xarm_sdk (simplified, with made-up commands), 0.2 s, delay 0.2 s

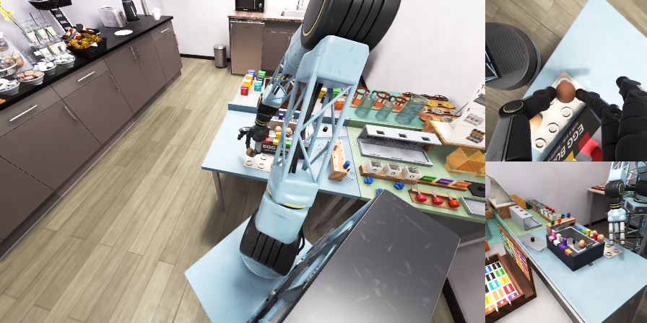R 476 -310 882, 13 21 -97, 93 -36 4, 33, tips 0 -30 176, 30 98 174, 0 27 178, -30 98 175. Camera -1 153 1583, 48 -41 -77, -65 -76 0
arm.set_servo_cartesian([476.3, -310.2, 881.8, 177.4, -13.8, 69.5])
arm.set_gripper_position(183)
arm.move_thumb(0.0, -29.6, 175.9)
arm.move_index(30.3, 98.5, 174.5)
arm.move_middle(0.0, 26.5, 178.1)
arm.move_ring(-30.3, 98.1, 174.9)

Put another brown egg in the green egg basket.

arm.set_servo_cartesian([452.1, -365.8, 968.5, 177.6, -13.7, 58.3])
arm.set_gripper_position(101)
arm.move_thumb(0.0, -21.4, 173.9)
arm.move_index(30.3, 94.5, 176.5)
arm.move_middle(0.0, 13.8, 174.3)
arm.move_ring(-30.3, 94.1, 175.9)
